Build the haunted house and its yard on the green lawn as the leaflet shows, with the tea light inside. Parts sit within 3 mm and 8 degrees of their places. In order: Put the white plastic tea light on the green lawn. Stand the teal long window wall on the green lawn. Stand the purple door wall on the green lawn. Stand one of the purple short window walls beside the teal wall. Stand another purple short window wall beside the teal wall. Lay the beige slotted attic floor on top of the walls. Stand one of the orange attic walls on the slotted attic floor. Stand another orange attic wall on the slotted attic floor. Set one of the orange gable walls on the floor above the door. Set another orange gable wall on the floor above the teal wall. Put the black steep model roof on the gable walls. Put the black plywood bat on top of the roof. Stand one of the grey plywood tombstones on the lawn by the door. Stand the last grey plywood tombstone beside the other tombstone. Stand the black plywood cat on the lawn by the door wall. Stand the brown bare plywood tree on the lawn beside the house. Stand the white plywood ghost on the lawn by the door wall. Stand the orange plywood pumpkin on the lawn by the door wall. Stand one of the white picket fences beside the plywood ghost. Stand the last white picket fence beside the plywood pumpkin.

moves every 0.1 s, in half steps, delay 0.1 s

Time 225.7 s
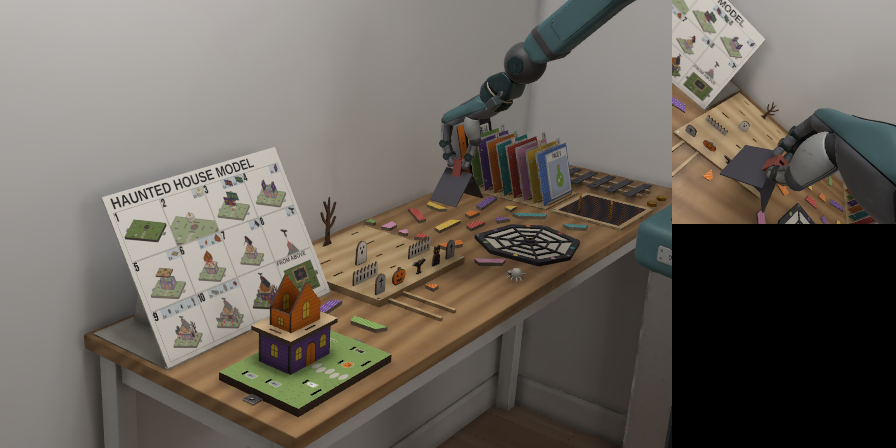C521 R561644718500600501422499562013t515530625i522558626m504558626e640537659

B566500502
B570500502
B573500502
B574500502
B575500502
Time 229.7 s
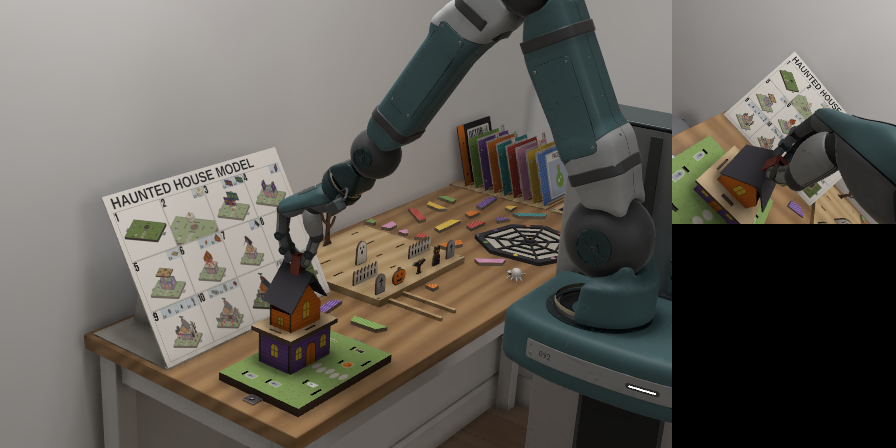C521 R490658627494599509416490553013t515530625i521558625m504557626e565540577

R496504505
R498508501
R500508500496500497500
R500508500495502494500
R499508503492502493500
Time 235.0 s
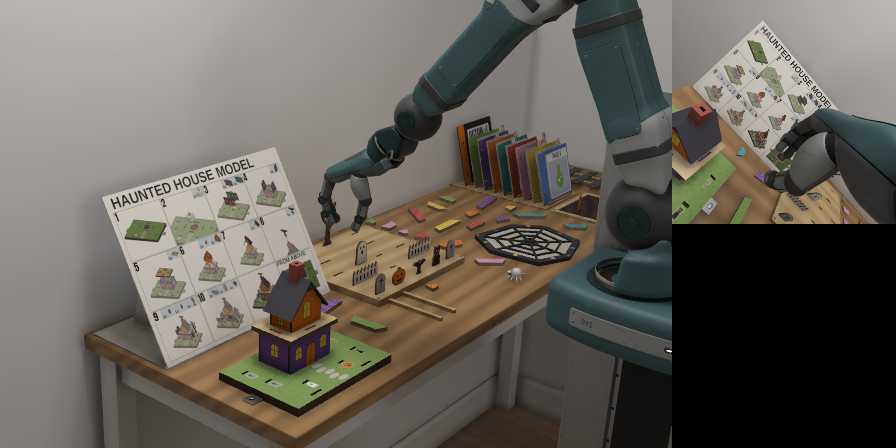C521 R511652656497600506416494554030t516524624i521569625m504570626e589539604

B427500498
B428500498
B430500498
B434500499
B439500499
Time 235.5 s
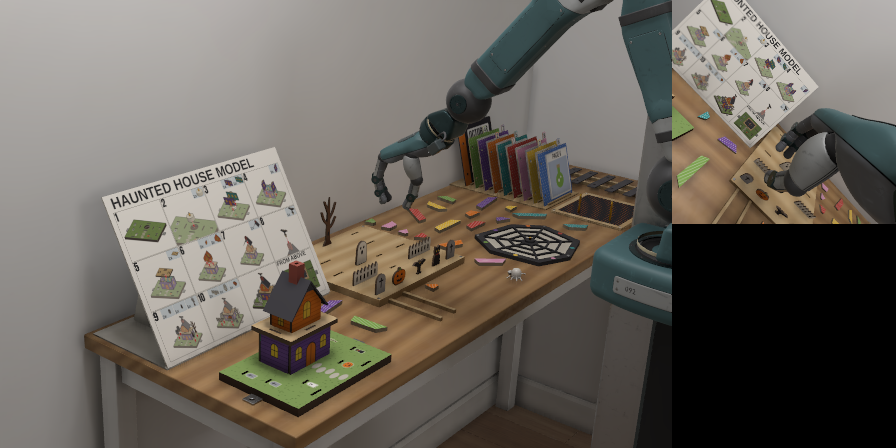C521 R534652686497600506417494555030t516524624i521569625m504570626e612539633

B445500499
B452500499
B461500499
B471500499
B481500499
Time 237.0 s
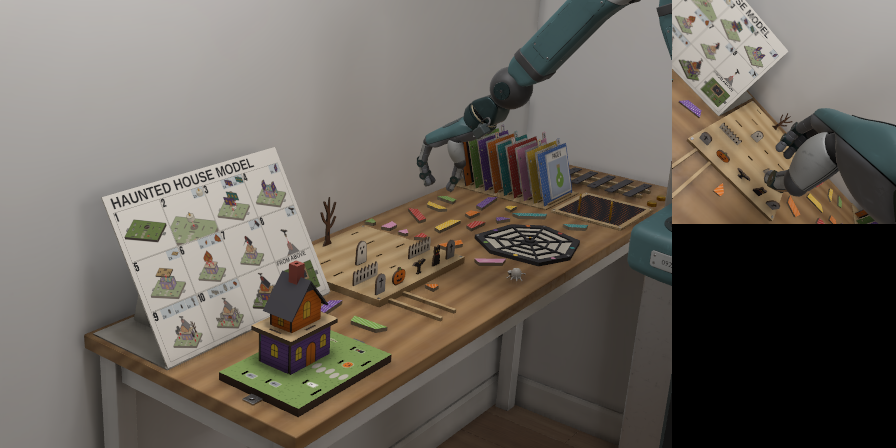C521 R553653712497600506417494555029t515525624i521568625m504568626e631540659

R485592522i500499500m500498500
R484600525500502500500t500507498i500496499m500498499
R484600525500502500500t500502499i500498499
R485602522501502502500t500505499i499496499m500497499
R486598521501502502500t501508498i499494499m500496499
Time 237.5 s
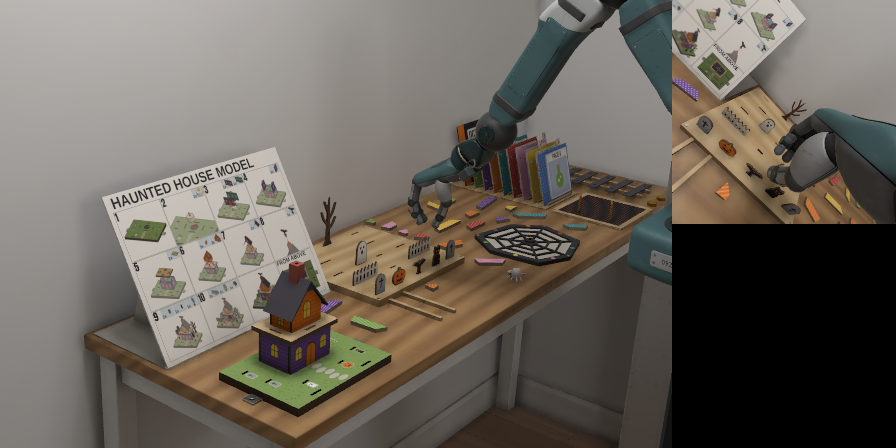C521 R549676718498600506418495557015t515532623i521562625m504562625e615551672

R490584515t501509498i500494499
R496564509t500495501i500504501m500502501
R499542503t499493502m500504501
R500526500t499493502i500505501
R500514500
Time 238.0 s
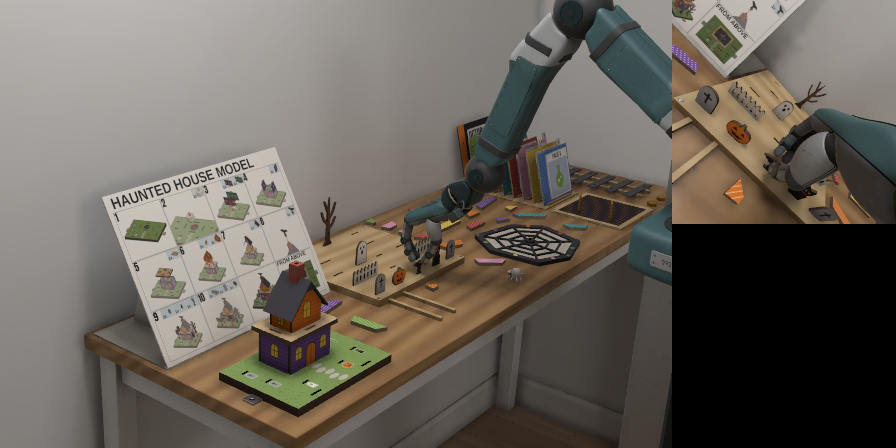C521 R547695721498600506418494557013t516533623i521561625m504561625e605565681

hold
hold
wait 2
Rt500505500i500496500m500495500
hold
Ri500496500m500495500
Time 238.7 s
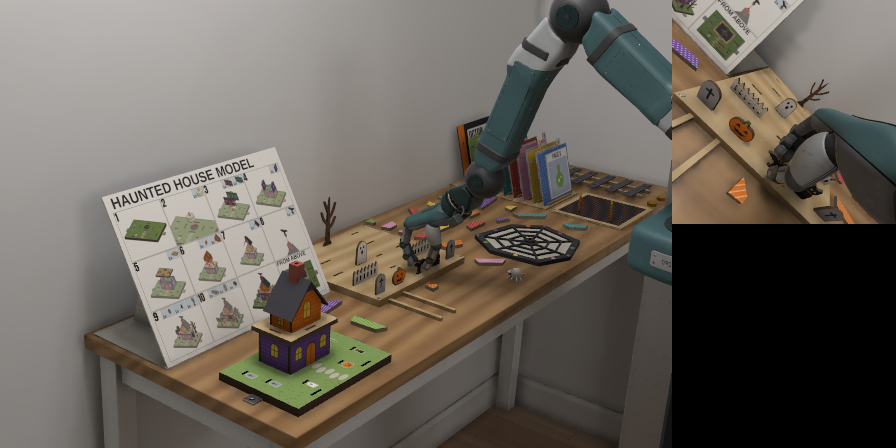C521 R547697721497600506418494557015t515532624i521562625m504562625e604566681

Rt500504500i500496500m500495500
Rt500504500i500496500m500495500
Rt500504500i500496500m500495500
Rt500504500i500496500m500495500
Rt500501500i500499500m500499500
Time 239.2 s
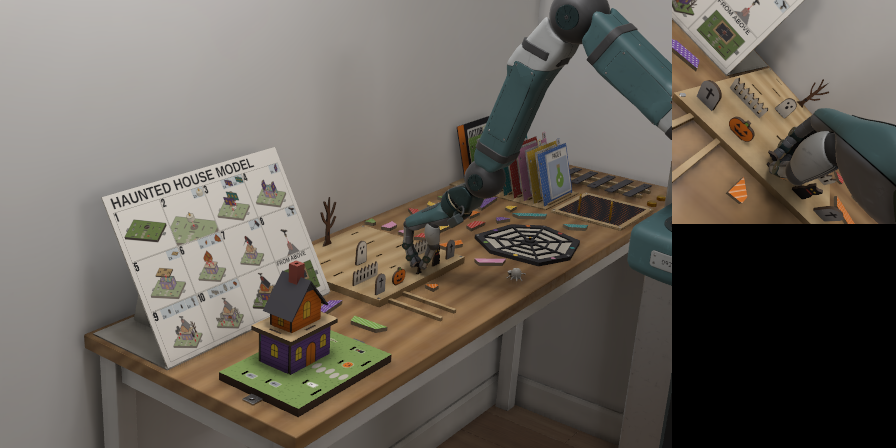C521 R547697721497600506418494557002t515538624i521556625m504554626e604566681

Rt500504498i500498499m500499499
Rt501509497i500496498m500498498
Rt501509497i500495498
Rt501509497m501496498
R500496500i499495498
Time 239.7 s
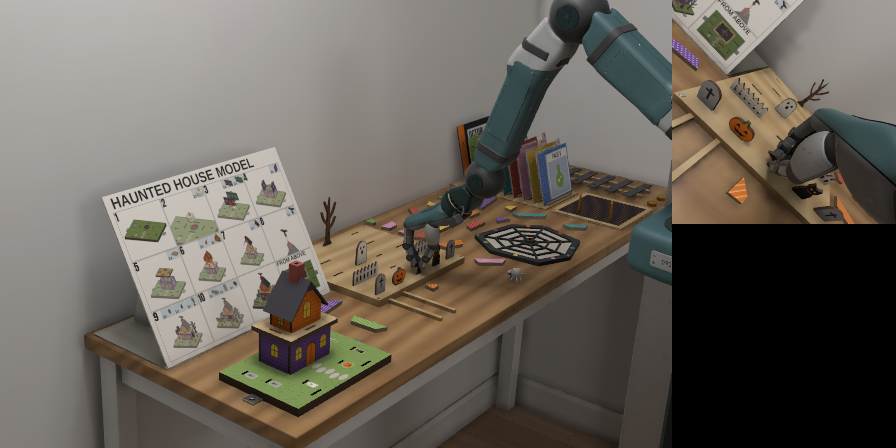C521 R547697721497600506418494557000t515539624i521555625m504553625e604566681

R502480499
R503458496
R508432494
R514416488
R519410485
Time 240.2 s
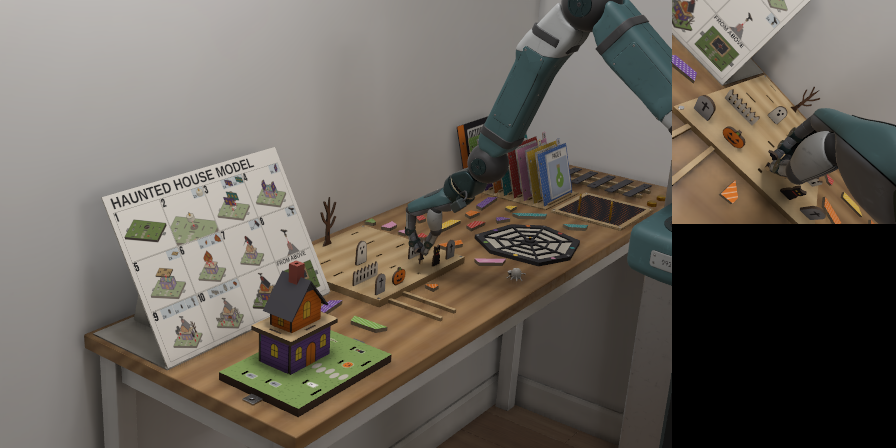C521 R548687720497600507418494557000t516539624i520555625m505553625e608560678

R521408484501500502500
R521408484
R521408484
R521408484
R519412485500500500500
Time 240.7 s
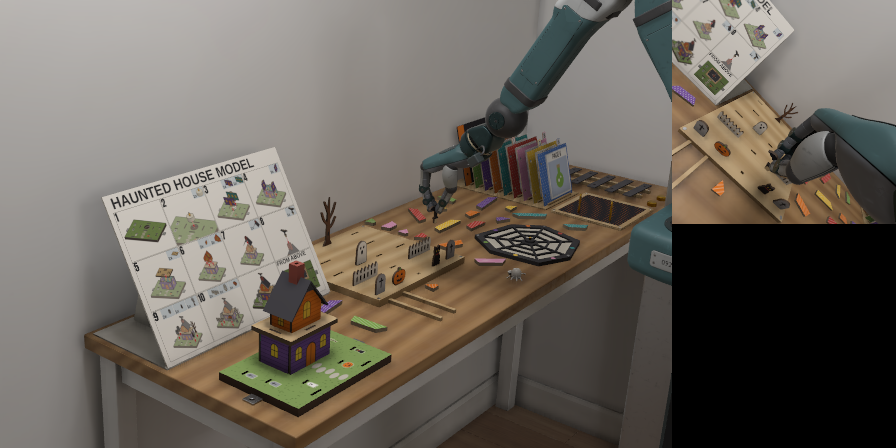C521 R554663716496600507418493557000t516539624i520555625m505553625e623545667

R516426487
R513444491
R508462494
R505476497
R502488499
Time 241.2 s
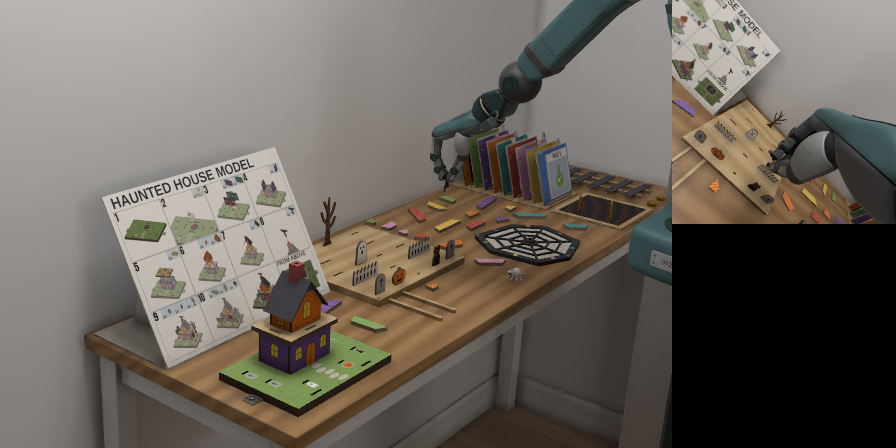C521 R557648713496600507418493557000t516539624i520555625m505553625e636538657

hold
hold
hold
hold
B505500500
B513500500
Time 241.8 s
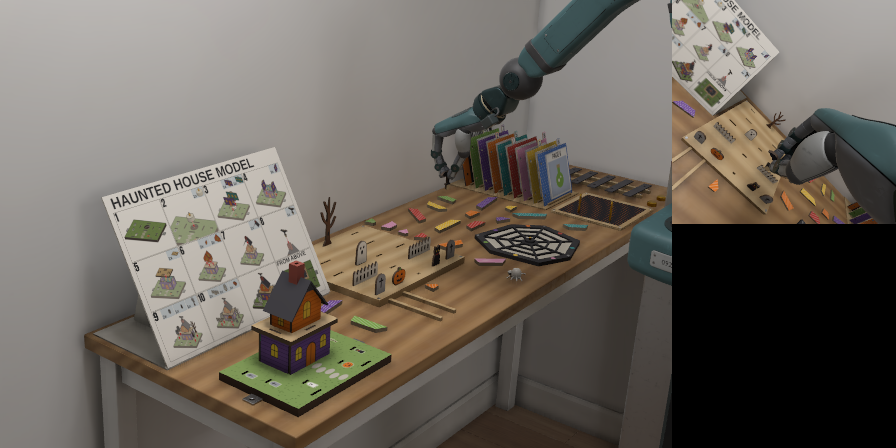C521 R557647713496600507418493557000t516539624i520555625m505553625e637537656

B524500500
B533500500
B542500500
B550500500
B557500501
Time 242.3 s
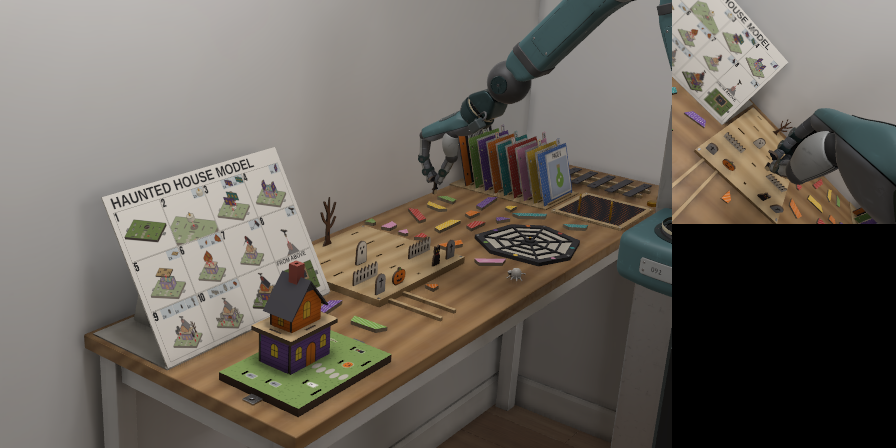C521 R549647703496600507418493557000t516539624i520555625m505553625e629537646

B563500501
B567500501
B571500500
B573500500
B573500500
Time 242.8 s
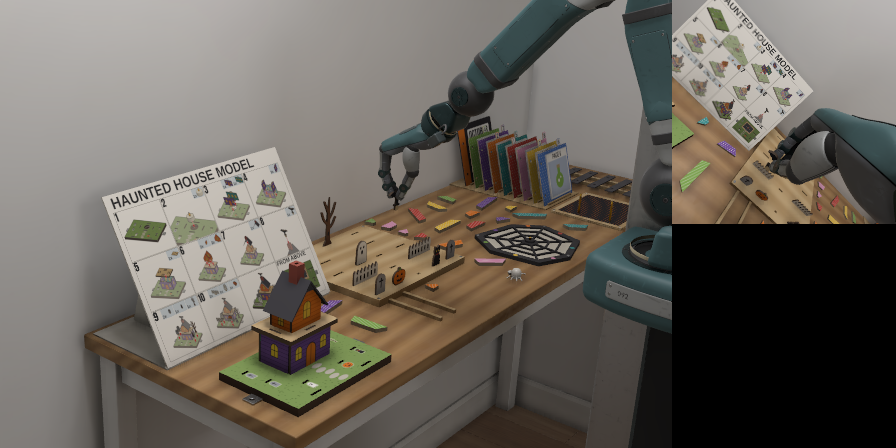C521 R529647677496600507418493557000t516539624i520555625m505553625e608537620

B573500501
B571500501
B567500500
B562500500
B556500500
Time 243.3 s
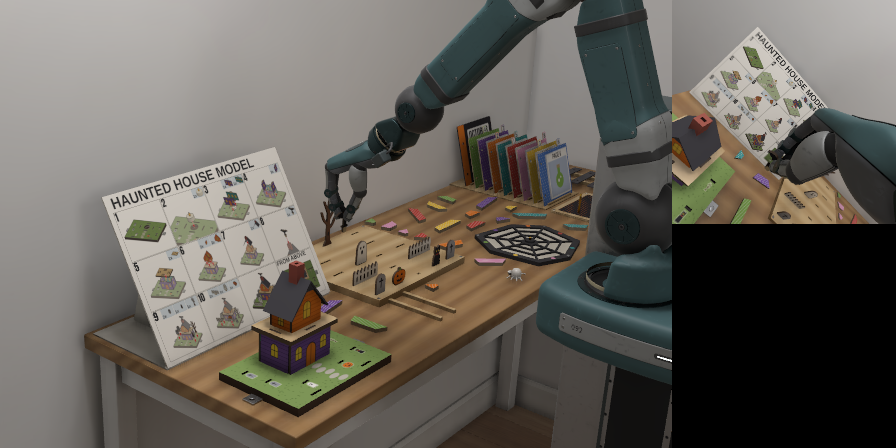C521 R506647648496600507418493557000t516539624i520555625m505553625e586537591

B548500500
B540500500
B532500500
B522500501
B512500500
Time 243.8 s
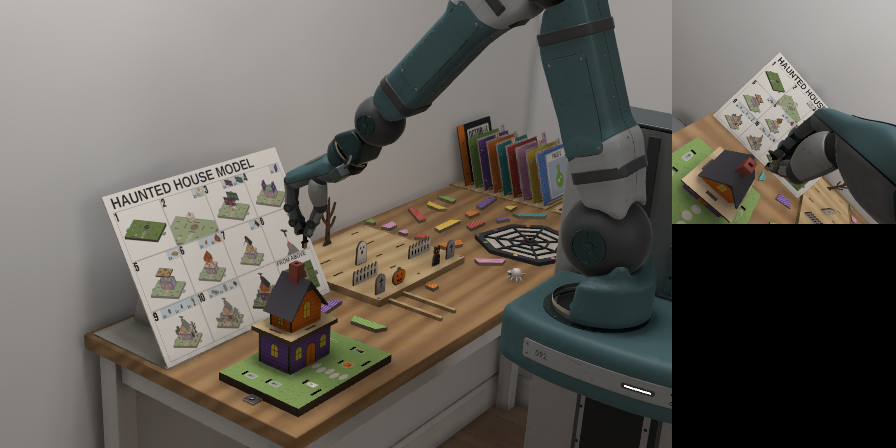C521 R492647630496600507418493557000t516539624i520555625m505553625e571537573

hold
hold
Rt500507497i500495498
hold
hold
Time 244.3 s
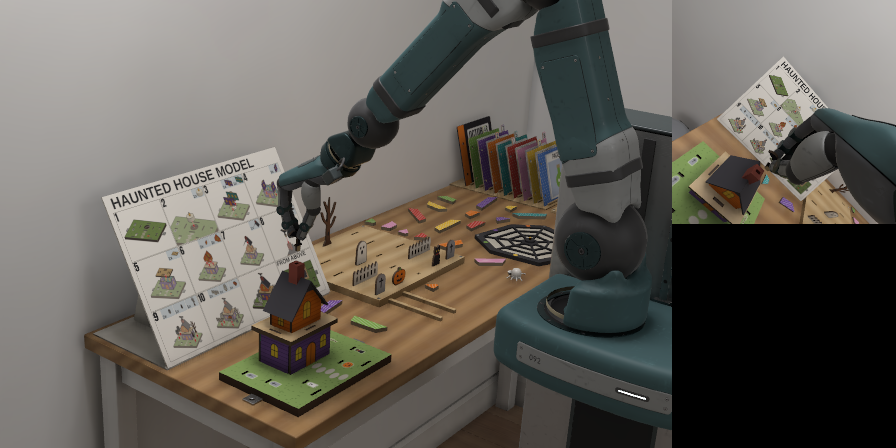C521 R490647627496600507418493557000t516539624i521554625m505553625e569537570

hold
R497514499501496497500
R496528497502494495500
R496526497
R497512499
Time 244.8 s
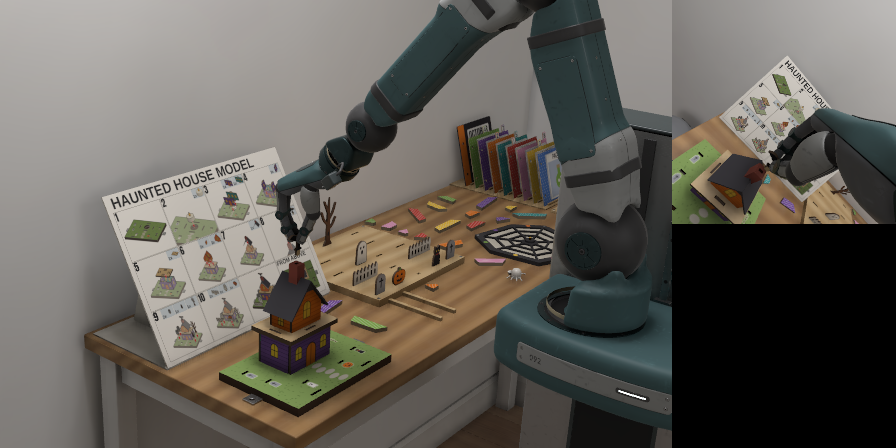C521 R489650627498600508417494555000t515539624i521554625m505553625e567538572

hold
hold
R500502500
R502502499501500502500
R503504501502500504500
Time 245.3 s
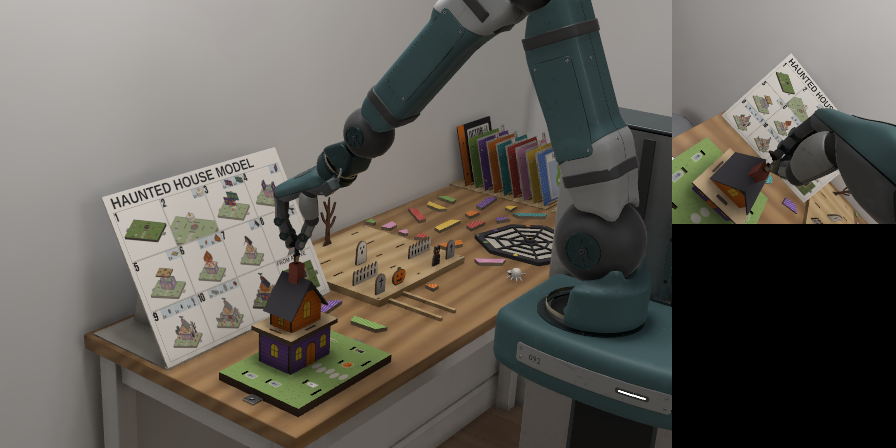C521 R489651627498600508417494555000t515539624i521554625m505553625e566539572

R503504501502500504500
R501506502
R500508500
R500510500500500500500
R500510500
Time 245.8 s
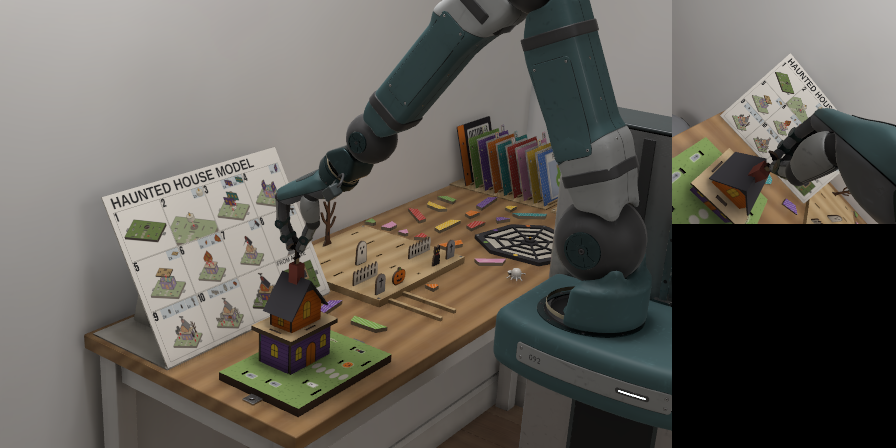C521 R489653627497600509417492555000t515539624i521554625m505553625e566539573

R500510500
R500510500
R500510500
hold
R502502499
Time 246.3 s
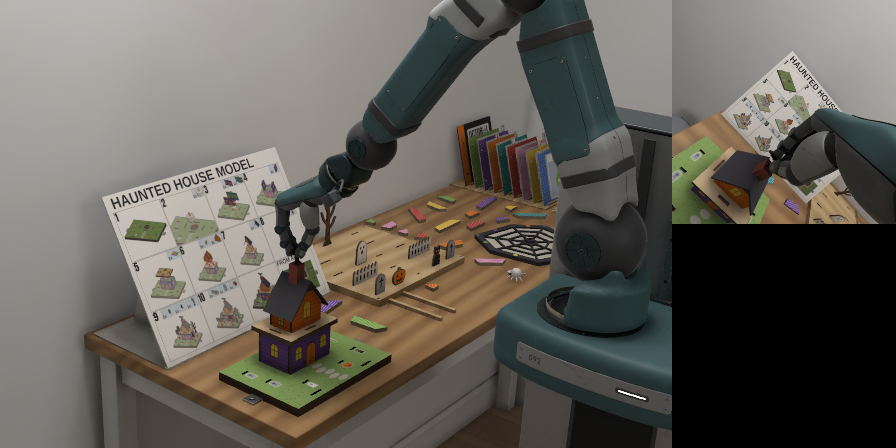C521 R489655627496600509417492555000t515539623i521554625m505553625e564539574

hold
hold
Rt500506499i500497499m500497499
Rt500502500i500499500m500499500
Rt500499500i500501500m500501500
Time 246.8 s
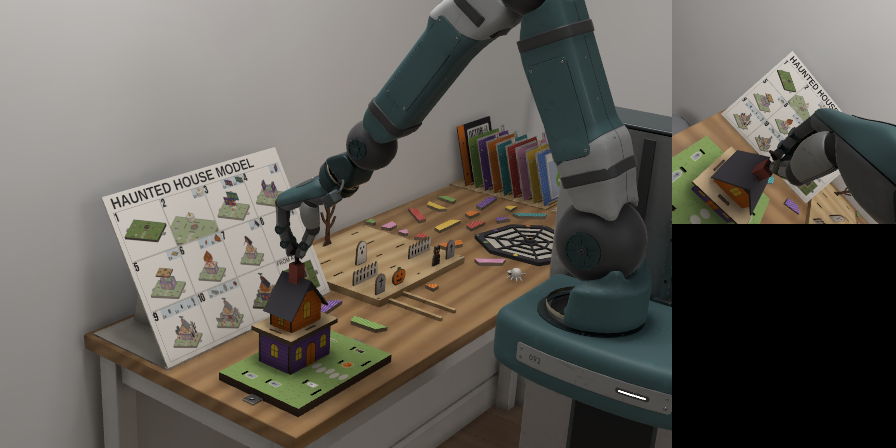C521 R489655627496600509417492555000t515539624i521554625m505553625e564539574

Rt500497500i500503500m500503500
Rt500496500i500504500m500505500
hold
Ri500503500m500505500
Rt500498500i500502500
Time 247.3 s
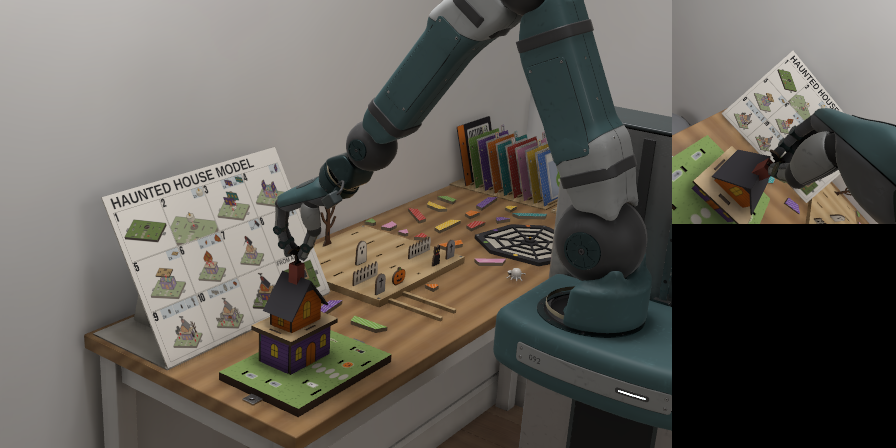C521 R490655627497600509417492555009t515534624i521559625m505558625e564540574

Ri500502500
hold
R500498500
R500482500
R500464500
R500456500497502499500
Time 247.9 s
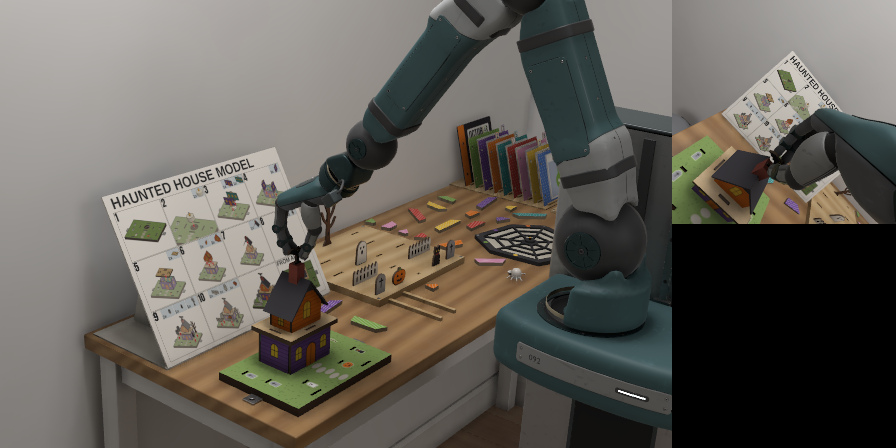C521 R489654627497600509417492555013t515533624i521561625m504561625e565539573

R500458500t500499500
R498468501496504500500
R498478501
hold
R500496500499500498500
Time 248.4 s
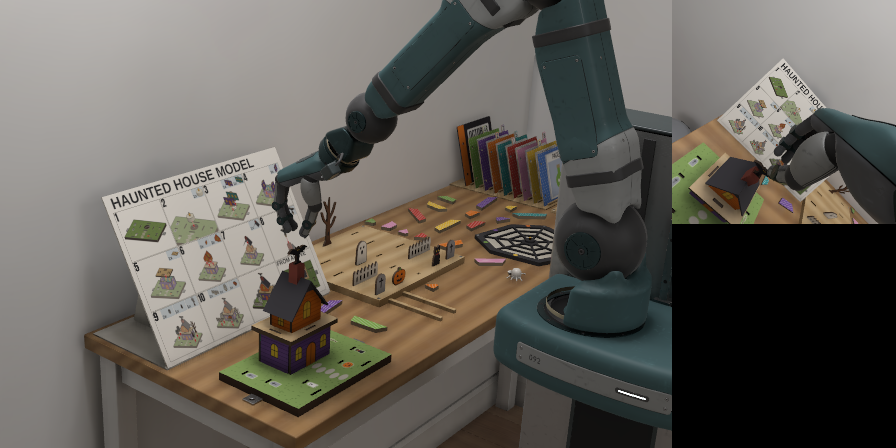C521 R489645627497600507418494557013t515532624i521561625m504561625e570537570

hold
hold
hold
B494500500
B483500500
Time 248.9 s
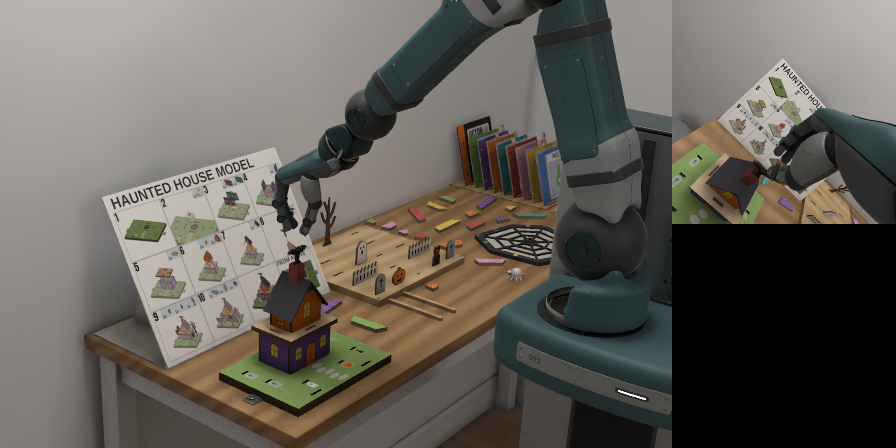C521 R489644627498600506418494557013t515532624i521561625m504561625e570537570

B470500500
B459500499
B449500499
B441500498
B435500498
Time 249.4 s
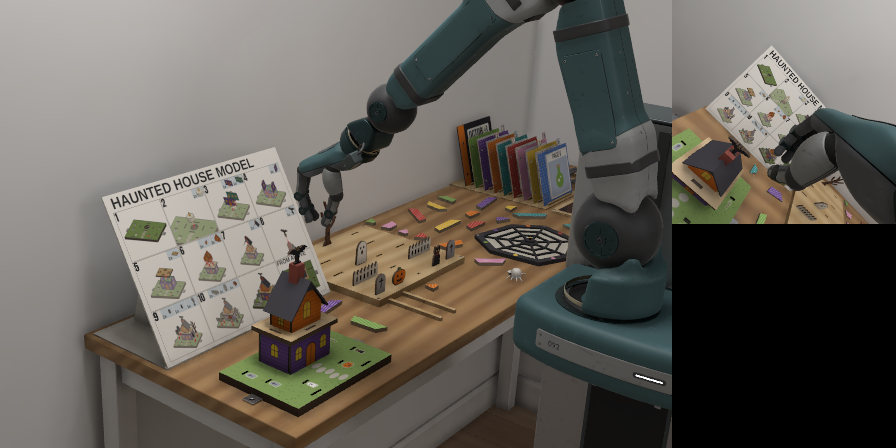C521 R499645640498600506418495557013t515532624i521561625m504561625e580537582

B432500498
B431500499
B433500499
B436500499
B442500499
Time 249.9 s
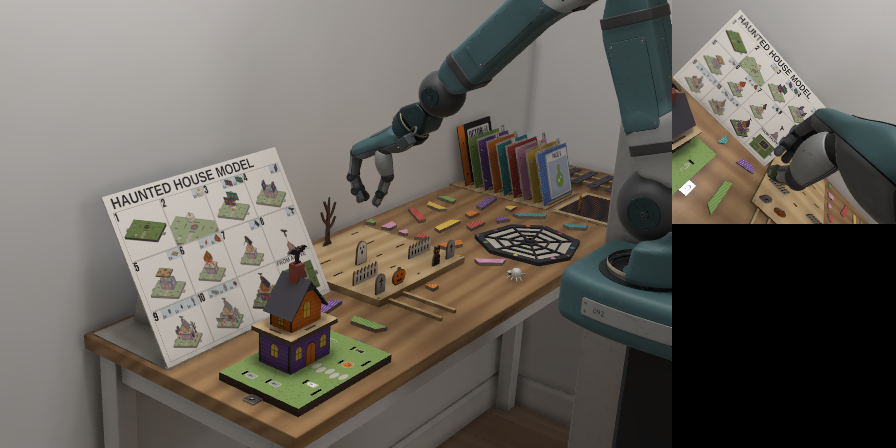C521 R521645667498600506418494557013t515532624i521561625m504561625e601537609

B451500499
B461500499
B473500499
B485500499
hold
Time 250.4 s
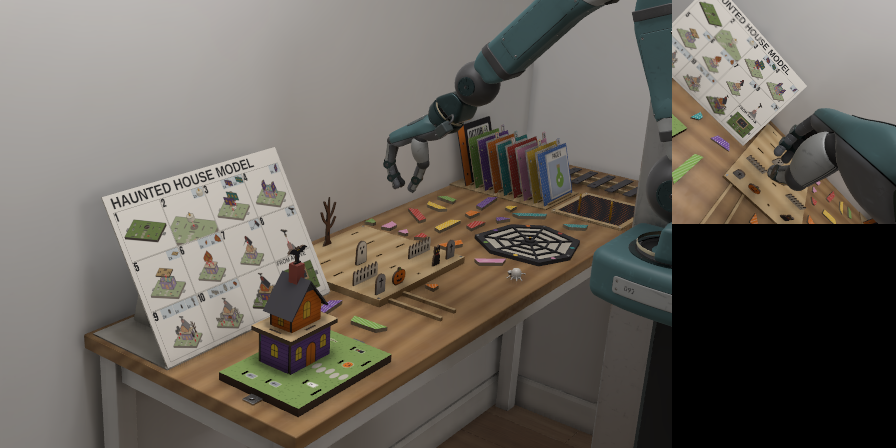C521 R536644686498600506418494558013t515532624i521561625m504561625e616537628

hold
hold
hold
hold
hold
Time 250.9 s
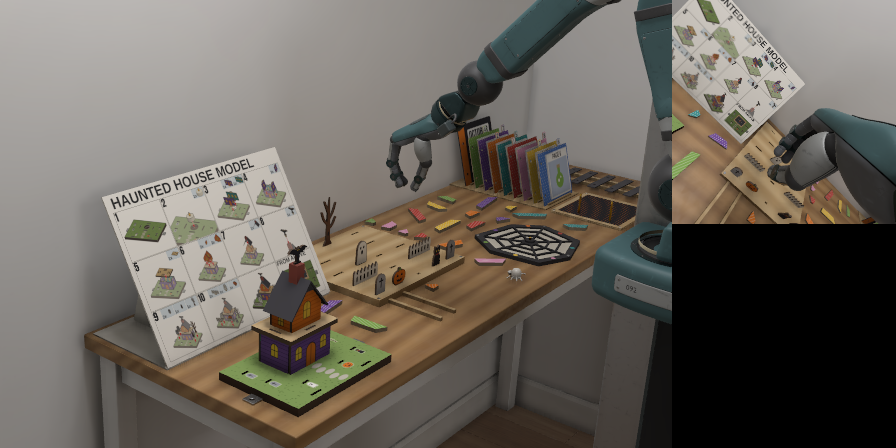C521 R537645687498600506419494558013t515532624i521561625m504561625e617537629

hold
R496520505t500499500i500502500m500502500
R490544508
R484570513
R481584515
